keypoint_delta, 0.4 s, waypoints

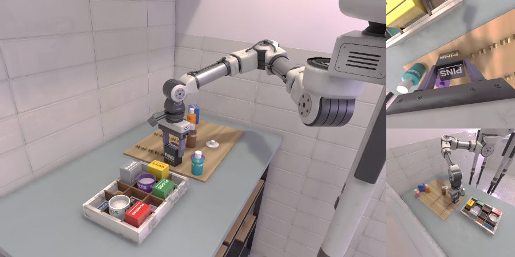R -44 498 838, 0 100 0, -76 0 64, 64. Base. Camera 562, 2 44 90, 100 -6 0

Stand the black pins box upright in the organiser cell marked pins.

R499500500471499526532500474 B500500500
